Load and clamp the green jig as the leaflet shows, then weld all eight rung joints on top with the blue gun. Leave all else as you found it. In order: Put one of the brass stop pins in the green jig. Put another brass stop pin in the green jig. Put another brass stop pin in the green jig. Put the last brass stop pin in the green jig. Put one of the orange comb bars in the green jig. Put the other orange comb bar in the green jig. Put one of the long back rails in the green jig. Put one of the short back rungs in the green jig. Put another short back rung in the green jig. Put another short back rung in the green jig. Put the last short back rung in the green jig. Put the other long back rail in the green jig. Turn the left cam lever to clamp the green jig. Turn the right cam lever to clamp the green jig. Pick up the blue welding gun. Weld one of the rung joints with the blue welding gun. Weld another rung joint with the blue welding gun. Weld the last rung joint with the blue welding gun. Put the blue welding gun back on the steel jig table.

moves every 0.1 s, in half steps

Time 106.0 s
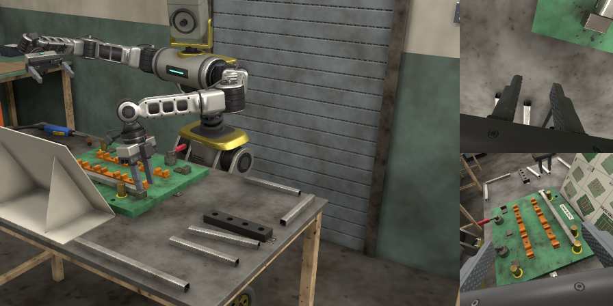C521 R355607699564542436429500429110e360597792 L447655584519597489553499585037e506598612

L573486421493500490500
L573486421493498490500
L573488421493498490500
L573488421494500492500
L573486421494500492500
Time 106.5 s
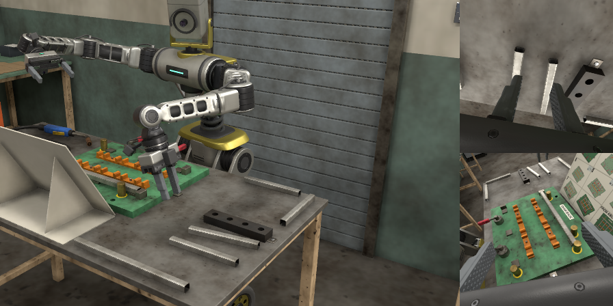C521 R355607699564542436429500429110e360597792 L467652562528595484552499585037e512597612

L573486421493500490500
L567488426493500490500
L559490437494500492500
L547492449495500494500
L533494462
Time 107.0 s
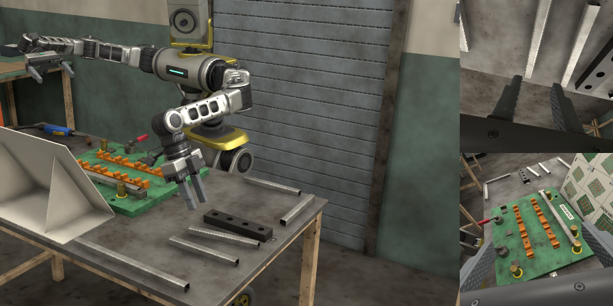C521 R355607699564542436429500429110e360597792 L487648541535591479552499586037e509597612

L518496478
L506498490497500499500
hold
hold
hold
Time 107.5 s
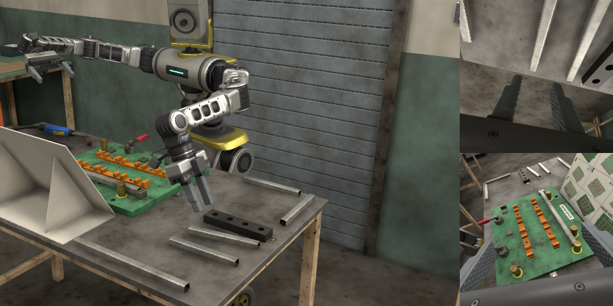C521 R355607699564542436430500429110e360597792 L490648538536591478552500586037e508597612

L500524500
L498548501
L500572500
L497582499
L499578498
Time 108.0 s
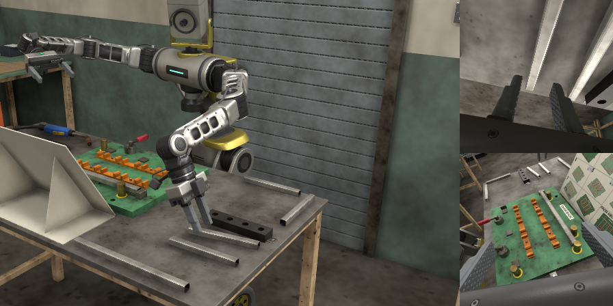C521 R355607699564542436430500429110e360597792 L489664538536590478552500586037e507603612

L500568500
L498558501
L500550500
L500540500
L500528500
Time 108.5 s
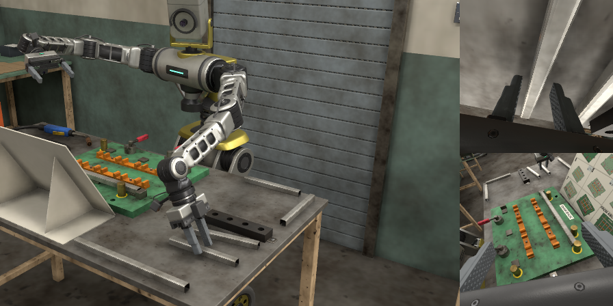C521 R355607699564542436430500429110e360597792 L489678538536591478552500586037e503611612

L500514500
hold
hold
L500500500502500499463
hold
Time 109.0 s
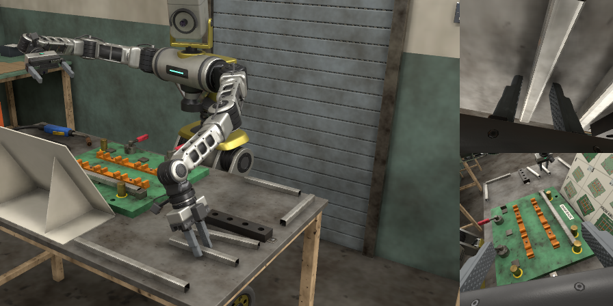C521 R355607699564542436430500429110e360597792 L489679538536591478552500586021e501613613

hold
hold
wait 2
L500472500
L496444502500498500500
L486424518498492501500
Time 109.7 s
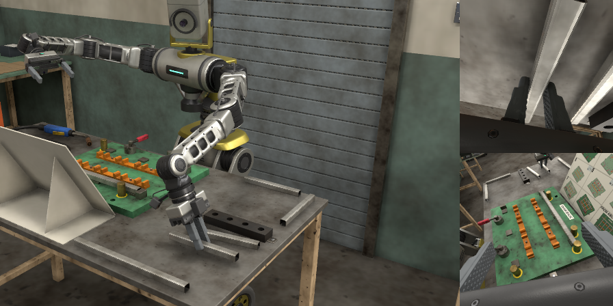C521 R355607699564542436430500429110e360597792 L489673538537591479551500586020e503609612

L472424540500488500500
L456448563500480500500
L443478580500474500500e505478497
L435492588502472499500
L434494591502472499500
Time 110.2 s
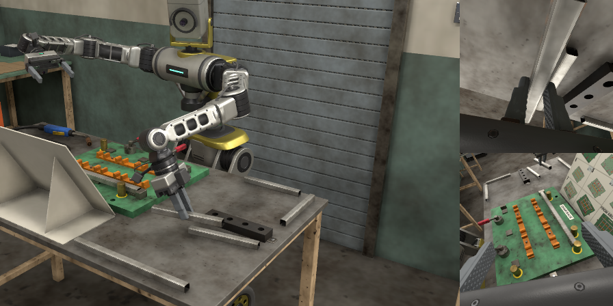C521 R355607699564542436430500429110e360596792 L477662556540590486534500594020e508601612

L434496591500470500500
L434496591500470500500
L434496591503472501500
L434496591503472501500
Re499500498 L433496591500470500500e461498505
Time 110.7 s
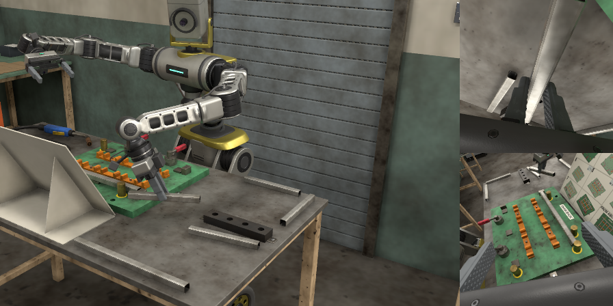C521 R355607699564542436430500429110e360596792 L461661578542591496510500599020e501602612

Re499500498 L433496591500470500500e454486506
L434494589500472500500e454478511
L435494588500472500500e451478512
L435494588502472499500
L434494589503472501500
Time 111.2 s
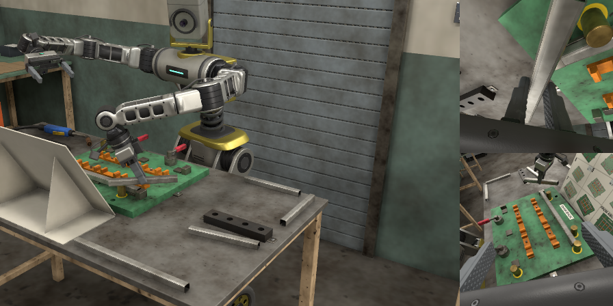C521 R355607699564542436430500429110e360597792 L443660602542591507483500598020e487598615

L434496589501472502500
L434494589500472500500
L434494589500472500500
L434494589500470500500
L435494588500470500500
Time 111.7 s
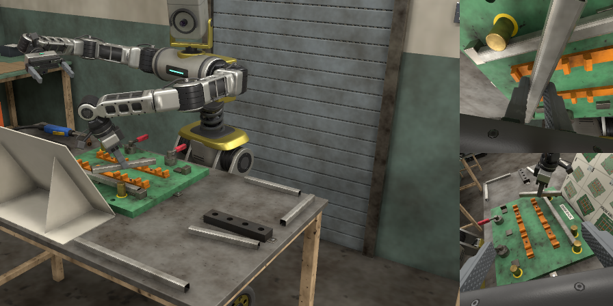C521 R355607699564542436430500429110e360597792 L422658629538591519454500589020e473600621

L434494586500472500500
L434496586500472500500
L434496589501472502500
L434494589501472502500
L433494587500472500500
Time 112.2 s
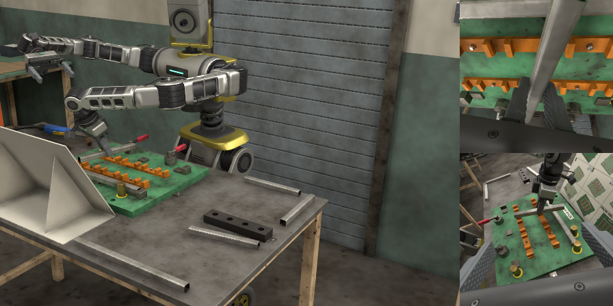C521 R355607699564542436430500429110e360597792 L404657653531591529432500573020e459601631

L434494586500472500500
L435498583500474500500
L446510572500478500500
L456524556501482502500
L475532532501488502500
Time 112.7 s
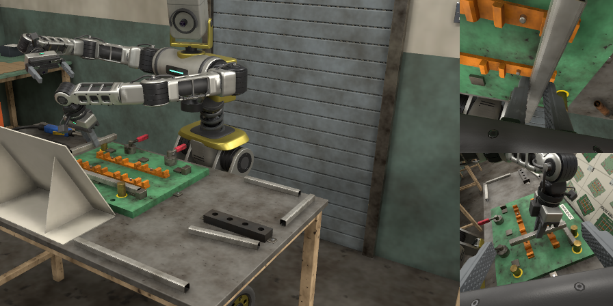C521 R355607699564542436430500429110e360597792 L388659674524590535417500556020e446604645

L490530511
L497518504
hold
hold
hold
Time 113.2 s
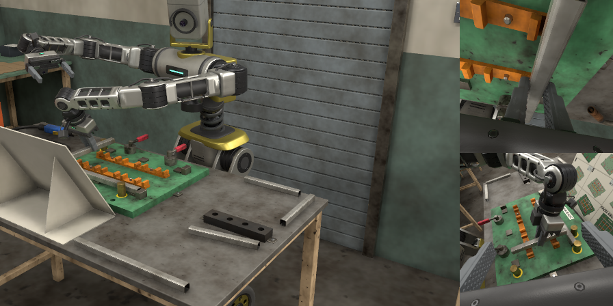C521 R355607699564542436430500429110e360597792 L387663676523590536416500554020e445606647

L501512497
L503524496
L503526496
L501522497498500501500
L499518498
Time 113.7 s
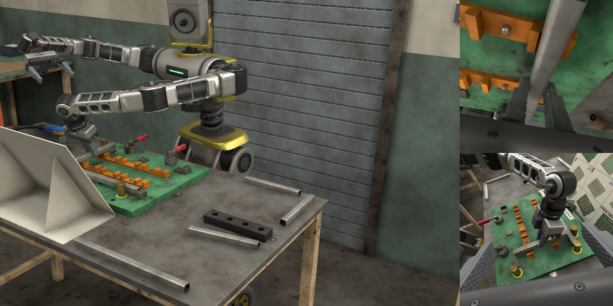C521 R355607699564542436430500429110e360597792 L387668675523591536416500554020e446609647

L499516498
L499514498
L501514497
hold
L502502499
